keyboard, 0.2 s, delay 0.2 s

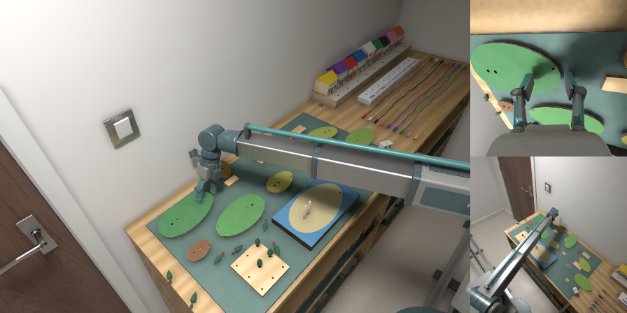R -161 827 712, -20 96 -19, 69 28 67, 55. Base. Camera 1696, -5 68 74, 100 7 0

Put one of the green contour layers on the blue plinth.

> a6 s6
